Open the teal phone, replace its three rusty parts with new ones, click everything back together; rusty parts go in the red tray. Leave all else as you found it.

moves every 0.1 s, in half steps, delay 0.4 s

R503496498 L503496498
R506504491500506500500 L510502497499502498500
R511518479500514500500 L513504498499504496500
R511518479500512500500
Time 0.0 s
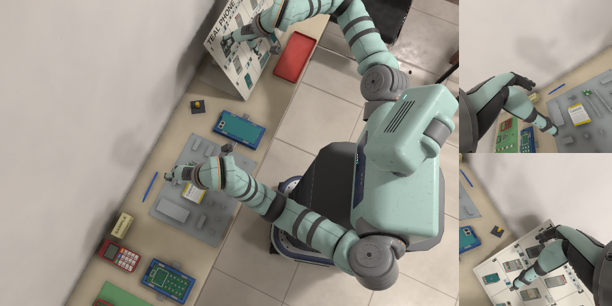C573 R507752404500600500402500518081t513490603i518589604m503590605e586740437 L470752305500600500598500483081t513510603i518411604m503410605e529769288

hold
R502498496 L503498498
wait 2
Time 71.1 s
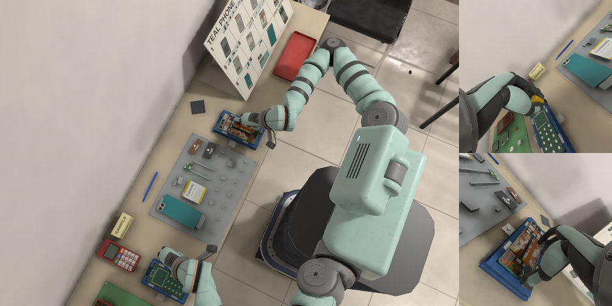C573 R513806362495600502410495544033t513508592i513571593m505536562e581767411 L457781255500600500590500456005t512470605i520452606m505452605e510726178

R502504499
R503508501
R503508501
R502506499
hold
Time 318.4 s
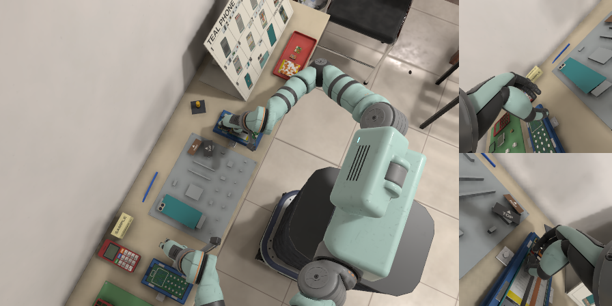C573 R498808361495600502410495544005t514526590i515549592m506537563e574782401 L460782260500600500590500457030t512482604i520439605m505439605e506730179

Rt500504500
Rt500500499
Rt500501499i500498499m500500498
Rm500500497
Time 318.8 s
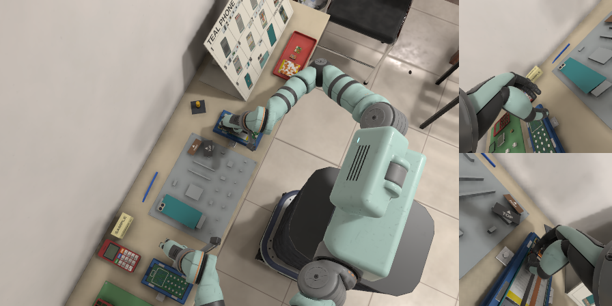C573 R498808361495600502410495544000t515529590i516544591m506537563e574782401 L460782260500600500590500457030t512482604i520439605m505439605e506730179

Rt500502499i500498499
Rt500503499m500500497
R502496499t500502499i500500499m500500499
R502492499t500497501i499507501m500500501
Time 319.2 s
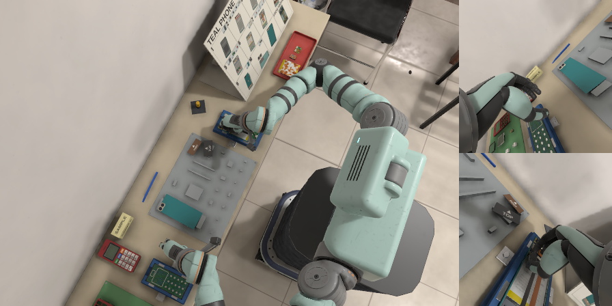C573 R498808361495600502410495544000t515531590i516542591m506537562e574782401 L460782260500600500590500457030t512482604i520439605m505439605e506730179

R502490499498498496500t500492501i498514501
R502492499494498487500t500490501i498516501m499500502
R504494498493500485500
R504494498m500500502
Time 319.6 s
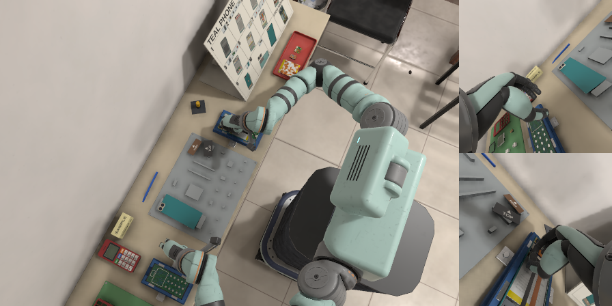C573 R498808361495600502410495544000t515531590i516541591m506537559e574782401 L460782260500600500590500457030t512482604i520439605m505439605e506730179

Rt500498499
hold
hold
hold
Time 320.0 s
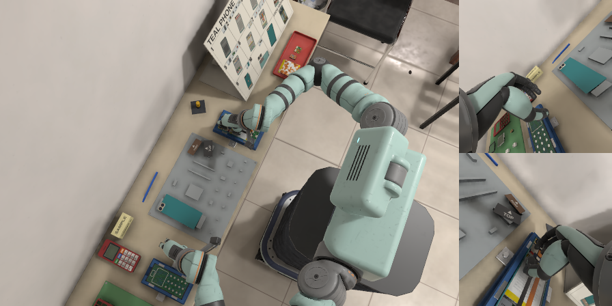C573 R498807360502600499410503543012t514522591i514557592m505537561e572780401 L460782260500600500590500457030t512482604i520439605m505439605e506730179

R503502501
R503506501
R504506500
hold
R504500498
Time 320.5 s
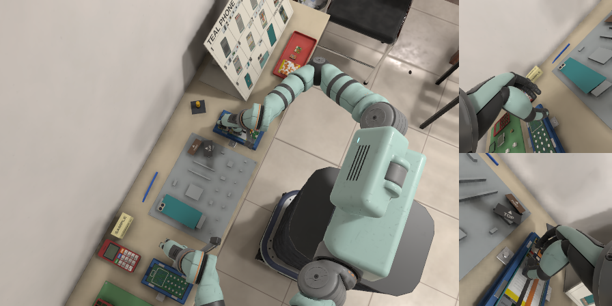C573 R498807360503600498410503543015t514521590i514559592m506537562e572780401 L460782260500600500590500457030t512482604i520439605m505439605e506730179

R505500497i500499500
R508498498
R508498498
R506498499
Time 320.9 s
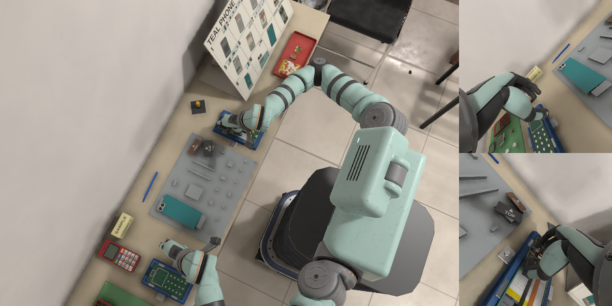C573 R499808360503600498410503543015t514521590i514559591m506537562e572780401 L460782260500600500590500457030t512482604i520439605m505439605e506730179

R506498499
R506498499
hold
R504498500
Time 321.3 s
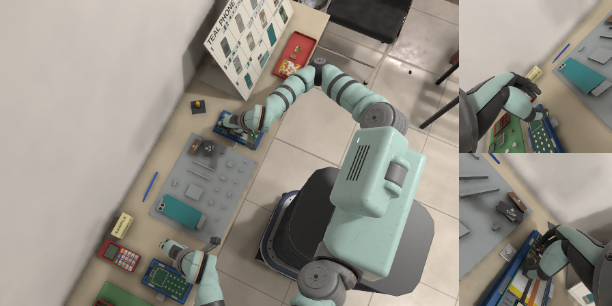C573 R499808360503600498410503543015t514521590i514558591m506537562e573781401 L460782260500600500590500457030t512482604i520439605m505439605e506730179

hold
Ri500499501
R503498501
R501496502t499497500i499503501
R495490504t499491501i499510501
R490482507t498487503i498518503
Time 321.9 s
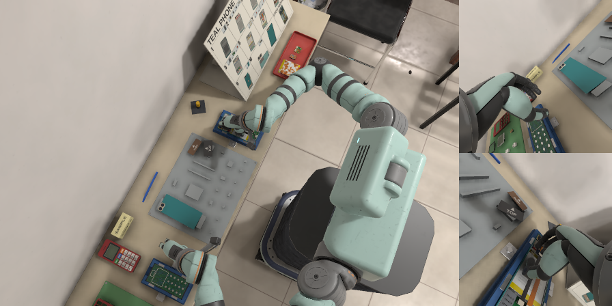C573 R500808360503600498410503543014t514521590i514558591m506537562e573781401 L460782260500600500590500457030t512482604i520439605m505439605e506730179

R485484507t499484509i499518509
R485490507501502502500t500485512i500514512
R485492507t501488510i501506509
R484498508503500501500i501508505
R480502509t499498502i501515500
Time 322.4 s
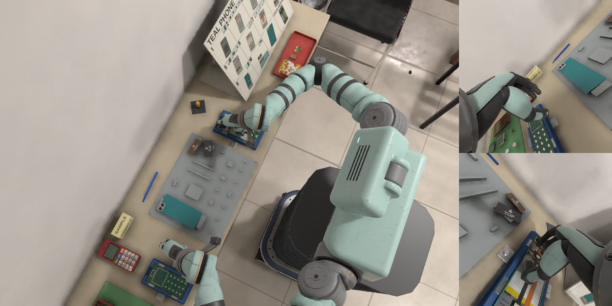C573 R499806361503600498410503543027t513513591i513567593m506537562e572779401 L460782260500600500590500457030t512482604i520439605m505439605e506730179

R478502510500500500500t499499501i501522498
R476502511i501529495
R476502509i501535494
R474500510501500502500i501542493
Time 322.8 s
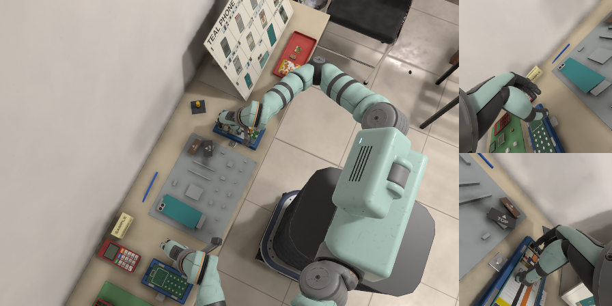C573 R496804362501600500410501544043t514496604i512567606m506537562e570778401 L460781260500600500590500457030t512482604i520439605m505439605e505730179

R474500510i501546492
R485502505501500502500i501518495
R500494500i499492503
R508492498t500501500i498487505
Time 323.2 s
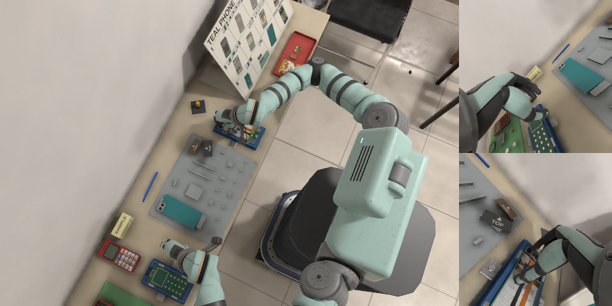C573 R493804364502600500410502544039t513495605i514556606m506537562e569778400 L460781260500600500590500457030t512482604i520439605m505439605e505730179

Ri499491503
hold
Ri500498500
hold
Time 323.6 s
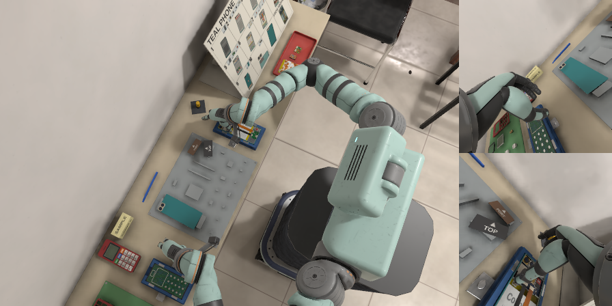C573 R488805365501600500410501544057t512495605i514592603m506537562e567778399 L459782260500600500590500457030t512482604i520439605m505439605e505730179

hold
hold
hold
hold
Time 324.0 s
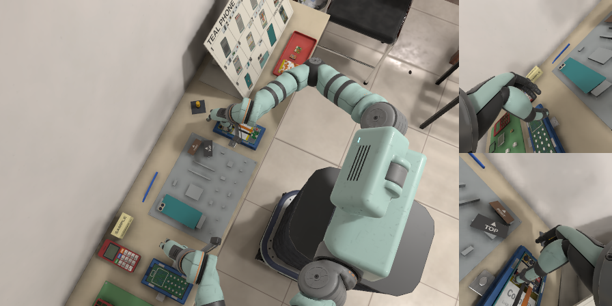C573 R489804365501600500410500544050t513496605i513582606m506537562e567778399 L460782260500600500590500457030t512482604i520439605m505439605e506730179

R504498498
hold
hold
R503496501
